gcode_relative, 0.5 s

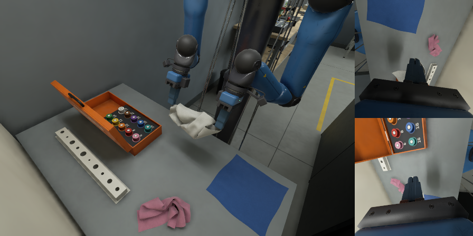R 334 -115 257, 35 0 -94, -94 0 -35, 1. L 334 111 269, 36 0 -93, 93 0 36, 2. Base. Camera 772 252 701, -58 -44 -69, -63 77 4

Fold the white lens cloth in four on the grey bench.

T1 G91 G1 X-0.2 Y-4.0 Z0.0 A0.0 B0.0 C0.0 S0.0
T2 G91 G1 X-0.3 Y3.4 Z0.2 A0.0 B0.0 C0.0 S1.4
